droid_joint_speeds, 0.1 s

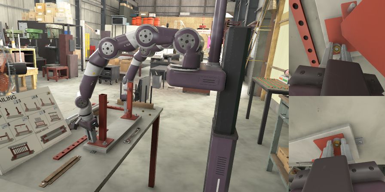R joints 17 87 13 53 20 39 -22, 479 -271 47, -11 25 -96, -23 -95 -23, 23. L joints 9 85 12 61 28 32 -145, 484 203 47, -8 -26 -96, -94 35 -2, 22. Torso joints 880. Base. Camera -32 1077 527, 27 -93 -24, -96 -29 5

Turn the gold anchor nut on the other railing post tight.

[0.00, 0.00, 0.00, 0.00, 0.00, 0.00, 0.00, 0.65, 0.00, 0.00, 0.00, 0.00, 0.00, 0.00, 0.00, 0.66, 0.000, 0.000, 0.000, 0.00]
